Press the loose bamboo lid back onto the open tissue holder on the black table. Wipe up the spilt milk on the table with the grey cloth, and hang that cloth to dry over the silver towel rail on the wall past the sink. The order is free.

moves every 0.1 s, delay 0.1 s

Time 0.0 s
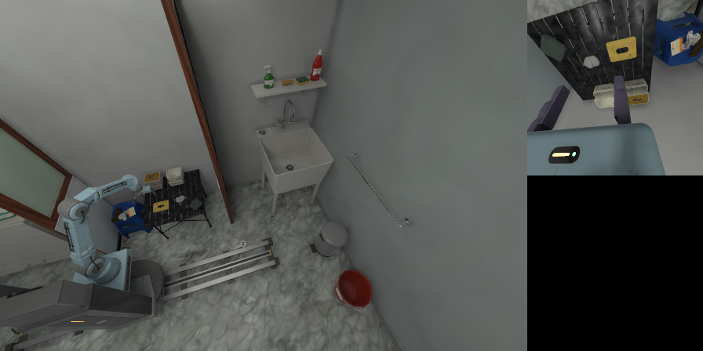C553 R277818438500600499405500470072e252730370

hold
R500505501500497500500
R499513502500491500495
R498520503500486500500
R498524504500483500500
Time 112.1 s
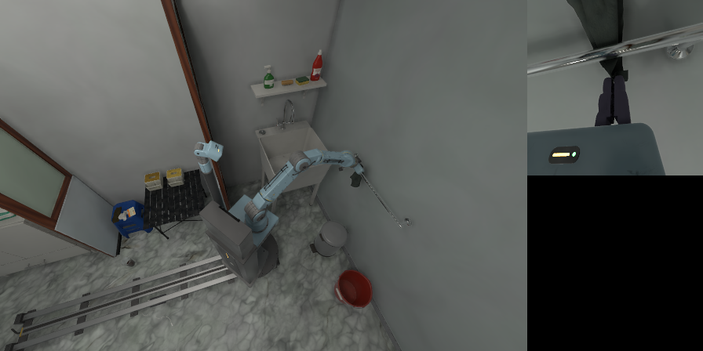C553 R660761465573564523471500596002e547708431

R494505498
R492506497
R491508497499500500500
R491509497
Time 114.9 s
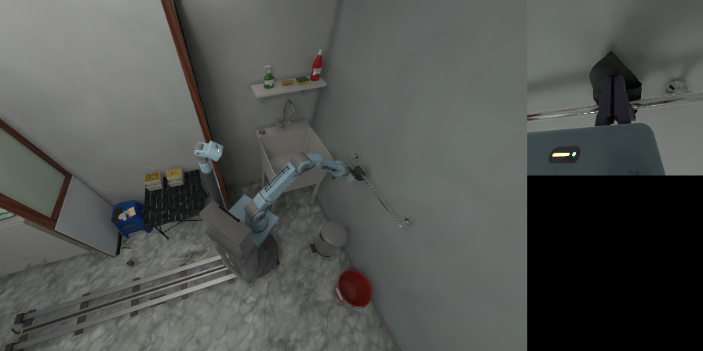C553 R654782463573564522471500596002e549709430

hold
hold
hold
R500503500
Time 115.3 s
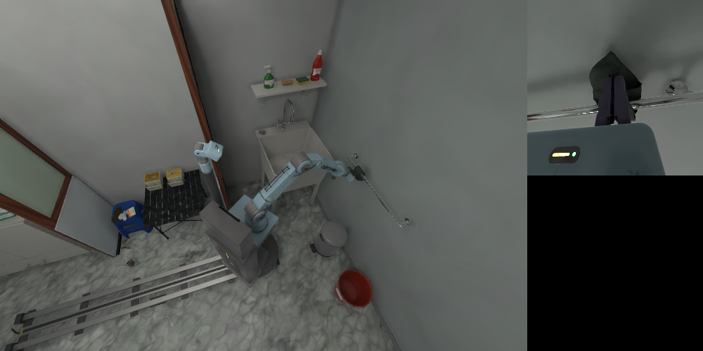C553 R654782463573564522471500596002e549709430

R500505500
R501506500
R501506500
R500506500
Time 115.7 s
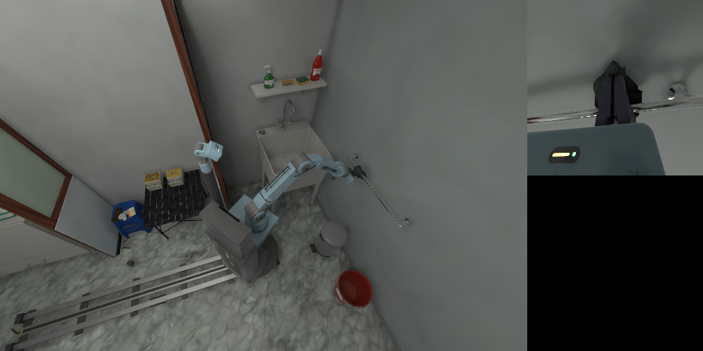C553 R654784463573564522471500596002e550710430

R499506500501500500500
R500505500
R501504499
R500503500
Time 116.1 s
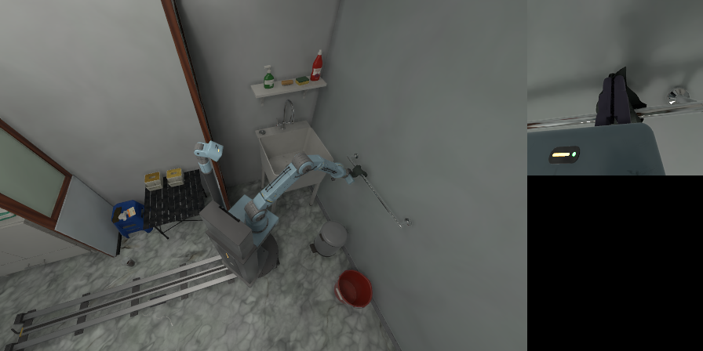C553 R654787463573564523470500596002e551711429

hold
hold
hold
hold
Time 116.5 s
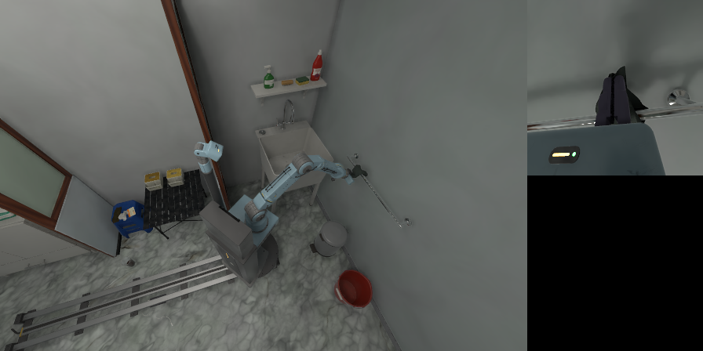C553 R654787463573564523470500596002e551711429

hold
hold
hold
hold
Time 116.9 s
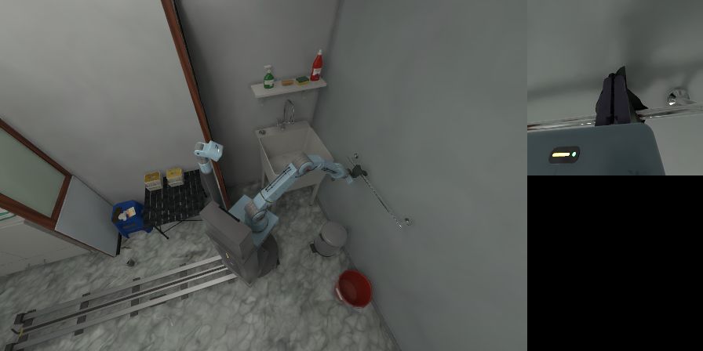C553 R654787463573564523470500596002e551711429

hold
hold
hold
R497499500
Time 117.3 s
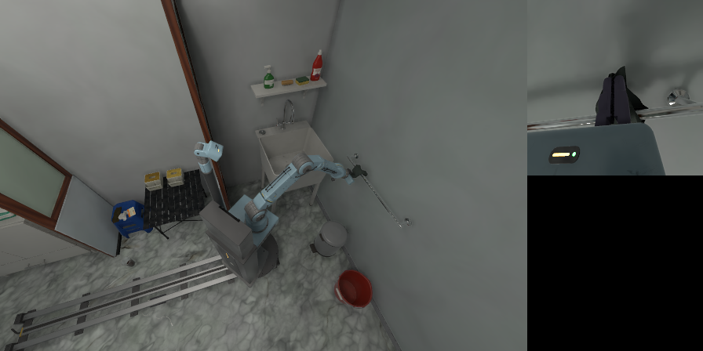C553 R654787463573564523470500596002e551711429

R495498499
R494497498
R494498498
R494497499
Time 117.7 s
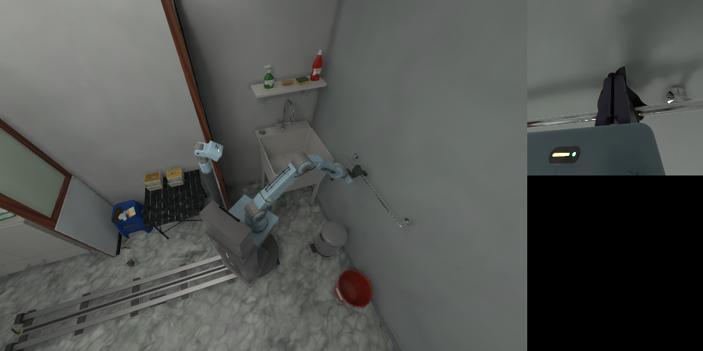C553 R652786462573564523470500596002e550709429

R494497499
R495497498499501500500
R495498498
hold
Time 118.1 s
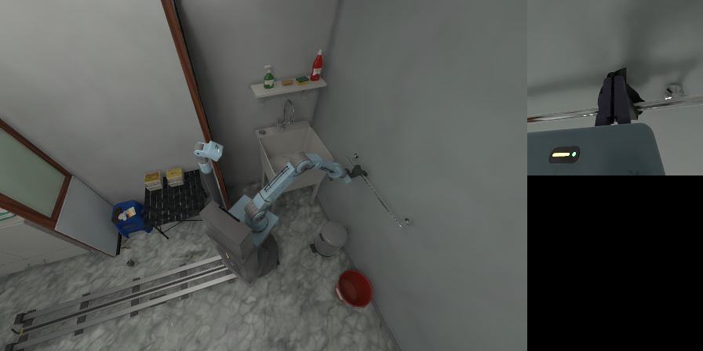C553 R649785462573564522471500596002e548708429

hold
hold
hold
hold
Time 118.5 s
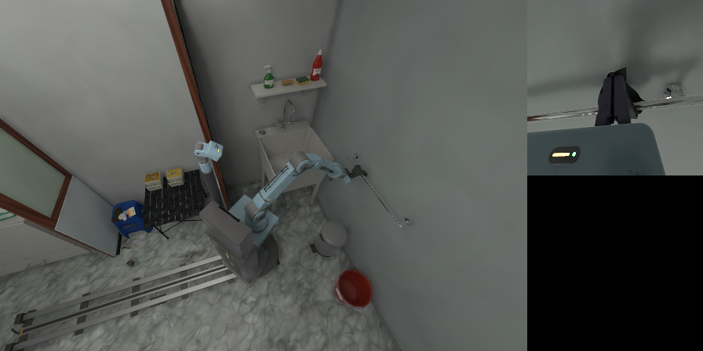C553 R649785461573564522471500596002e547707429

R501498501
R502496501
R502495501501499500500
R502495500
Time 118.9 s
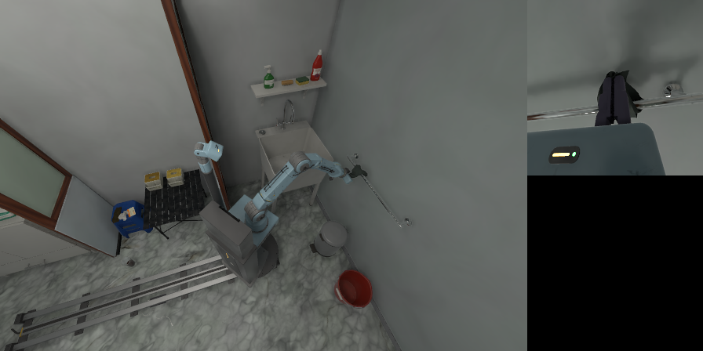C553 R650784462573564523471500596002e547707429

R502496499
hold
hold
hold
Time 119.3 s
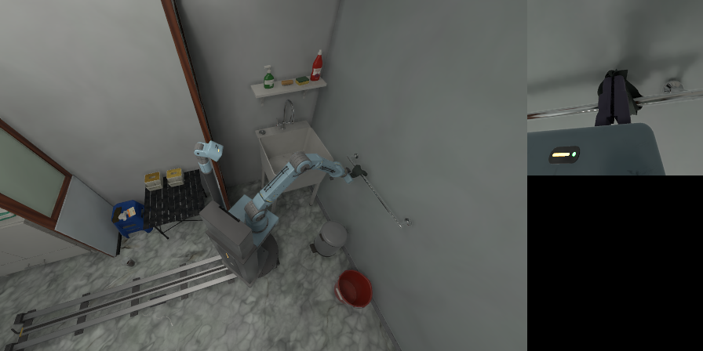C553 R650783462573564523470500595002e547707428

hold
R501503501
R502505501
R502506501
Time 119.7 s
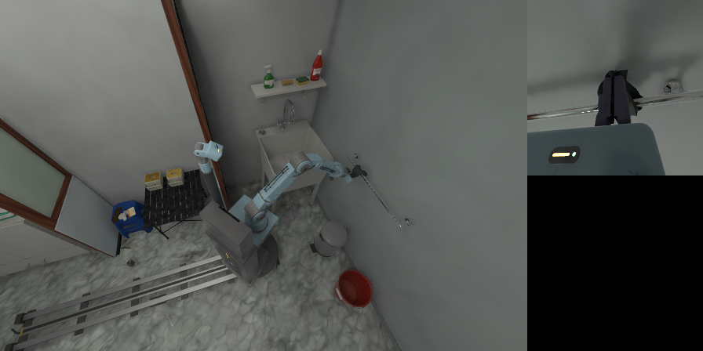C553 R650783462573564523470500595002e548707428

R502505500
hold
hold
hold
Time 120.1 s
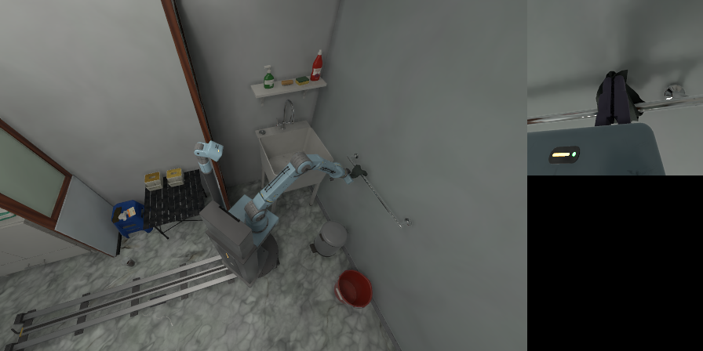C553 R651785462573564523470500595002e549708428

hold
R499500501499500500510
R499500502499500500513
R498500503
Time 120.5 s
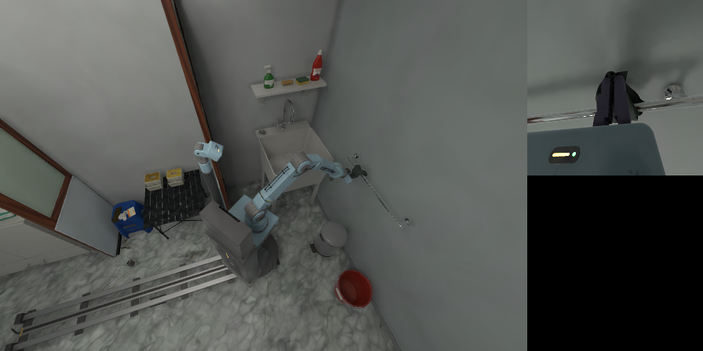C553 R651785463573564523470500595011e548708429

R499500501500501500510
R497499501
R496499502500500500503
R494497500
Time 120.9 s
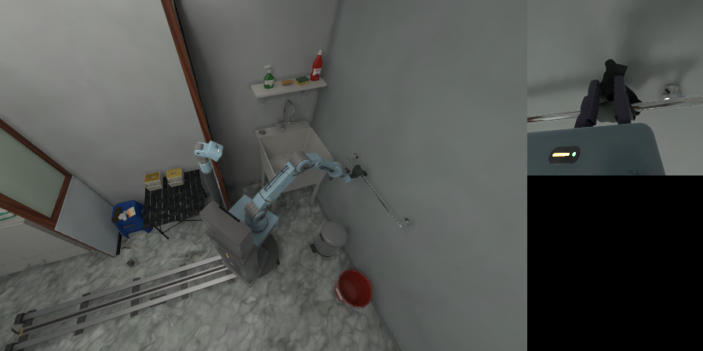C553 R650785463573564522471500596023e548708430

R492496498500500500503
R491495497
R491495497
R488494497
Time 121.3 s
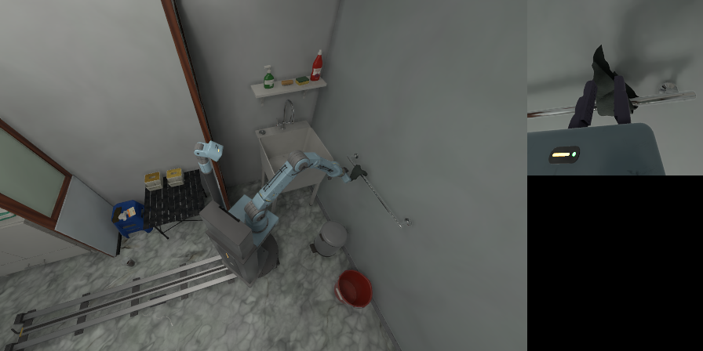C553 R646783462573564522471500596027e545706430

R484492496
R478488494
R473487493
R472486493
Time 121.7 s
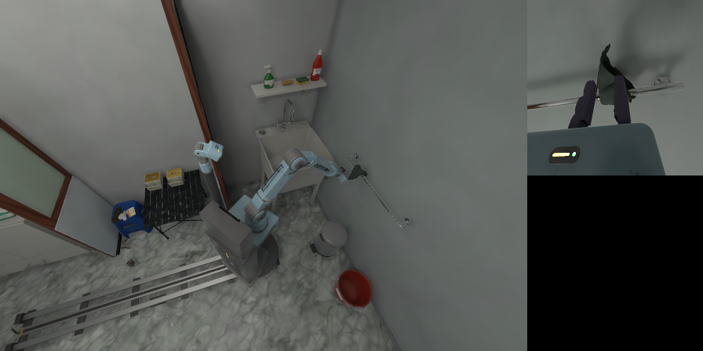C553 R636778460573564522471500596027e536698427

R475488493
R481491494
R487494497
R494497499
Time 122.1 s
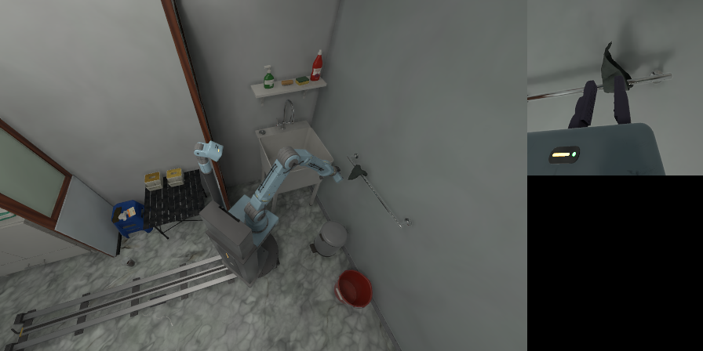C553 R628774458573564522471500596027e529693425

hold
hold
hold
hold
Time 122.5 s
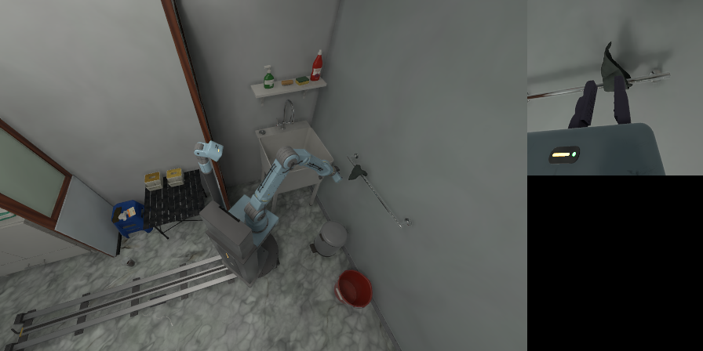C553 R627774457573564522471500596027e528692425

hold
hold
hold
hold
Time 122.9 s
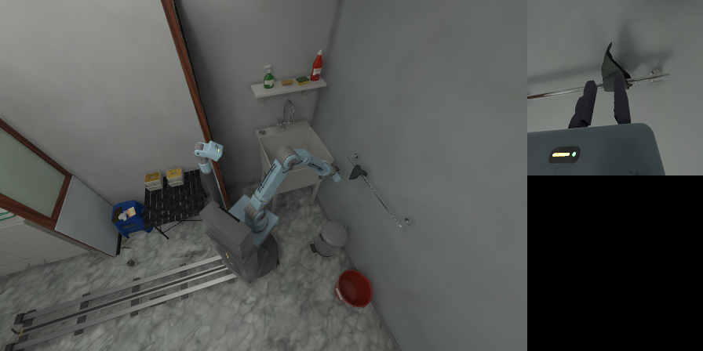C553 R627774457573564522471500596027e528692425

hold
hold
hold
hold
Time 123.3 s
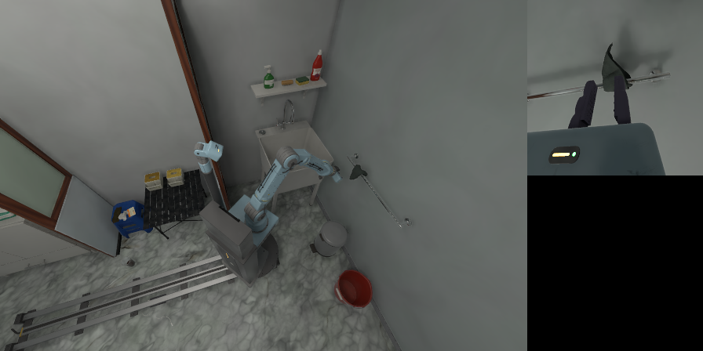C553 R627774457573564522471500596027e528692425

hold
hold
hold
hold
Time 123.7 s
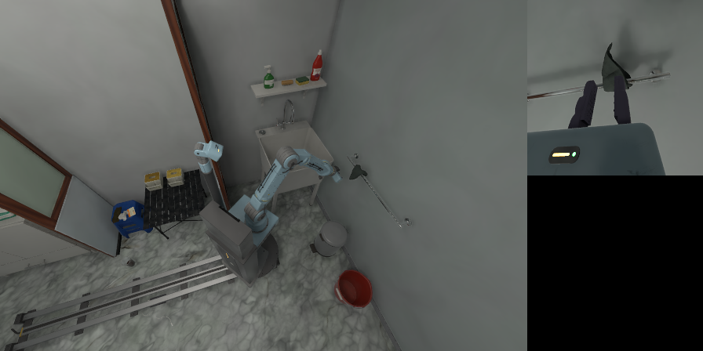C553 R627774457573564522471500596027e528692425

hold
hold
hold
hold
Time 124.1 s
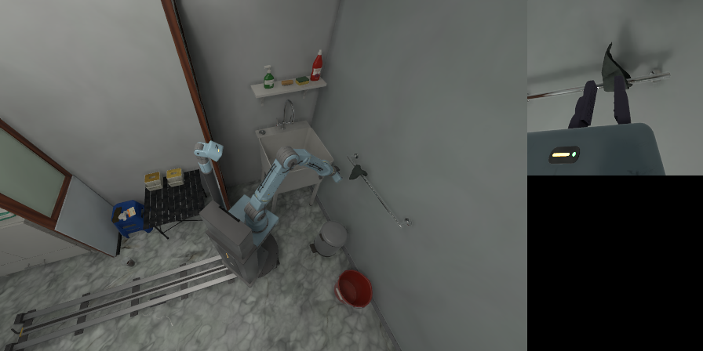C553 R627774457573564522471500596027e528692425

hold
hold
hold
hold
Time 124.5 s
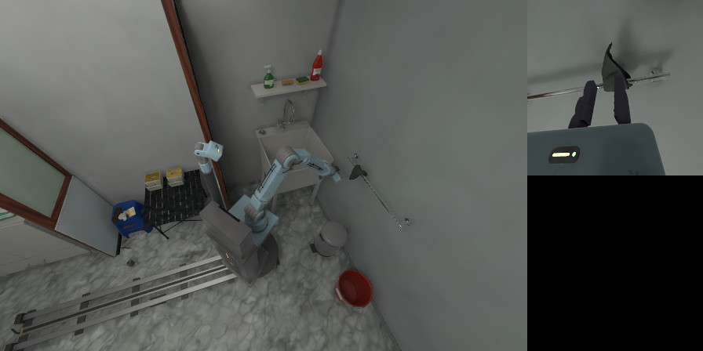C553 R627774457573564522471500596027e528692425

hold
hold
hold
hold
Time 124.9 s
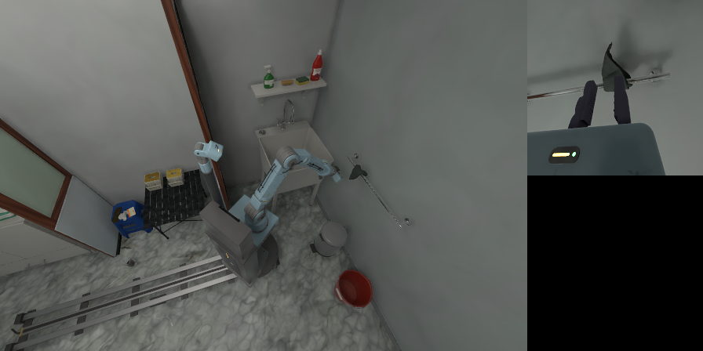C553 R627774457573564522471500596027e528692425

hold
hold
hold
hold
